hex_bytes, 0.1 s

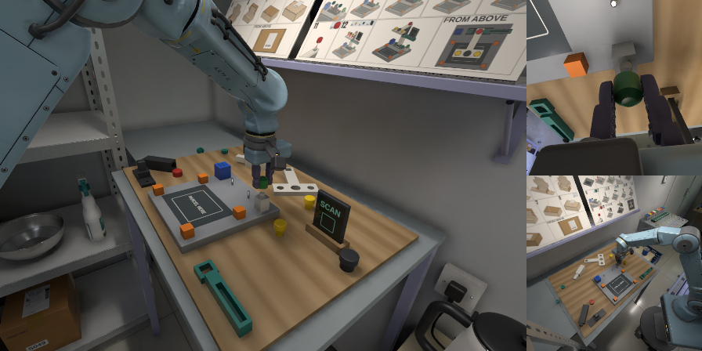R 1 281 530, 0 100 0, 81 0 59, 24. Camera 392, 2 44 90, 100 -5 0

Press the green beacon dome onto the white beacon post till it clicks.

801800800800800800FFF
